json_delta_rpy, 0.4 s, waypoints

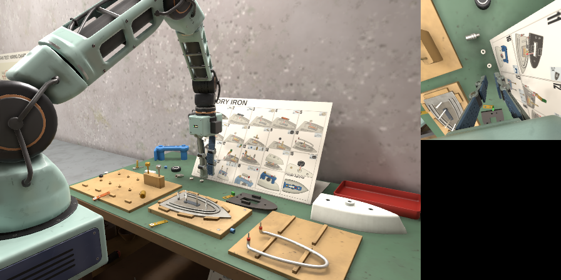R 589 105 889, 0 0 -100, 100 -2 0, 21. Base. Camera -108 -480 1204, 75 62 -23, 63 -78 -2

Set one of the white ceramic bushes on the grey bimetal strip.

{"arm": {"position": {"x": 1.8, "y": 11.2, "z": 7.1}, "rotation": {"roll": 0.1, "pitch": 0.0, "yaw": -27.5}, "grip": 0.20}}
